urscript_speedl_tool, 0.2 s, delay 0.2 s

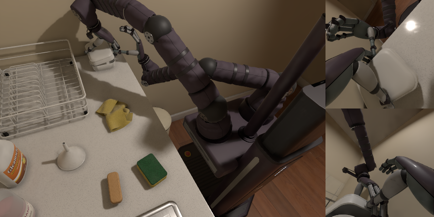R -170 542 896, -93 -34 -9, 33 -93 18, 103, tips 14 -16 140, 21 102 141, 5 102 141, -12 103 136, -28 106 121. L -259 614 884, -30 95 8, -89 -25 -37, 114, tips 12 36 131, 19 -104 140, 4 -103 140, -12 -100 136, -28 -102 121. Camera 1570, 7 75 66, 100 -9 0

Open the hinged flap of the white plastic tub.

speedl(in_tool([0.001, 0.000, 0.000, 0.00, 0.00, 0.00]), a=5) # right
rq_move(60) # right
set_thumb([0.004, -0.006, -0.002]) # right
set_index([0.000, 0.000, 0.000]) # right
set_middle([0.000, 0.000, 0.000]) # right
set_ring([0.000, 0.000, 0.000]) # right
set_little([0.000, 0.000, 0.000]) # right
speedl(in_tool([0.001, 0.001, 0.000, 0.00, 0.00, 0.00]), a=5) # left
rq_move(3) # left
set_thumb([0.000, 0.055, -0.010]) # left
set_index([0.002, -0.032, -0.003]) # left
set_middle([0.000, -0.014, -0.002]) # left
set_ring([-0.001, -0.008, -0.001]) # left
set_little([0.000, 0.000, 0.000]) # left
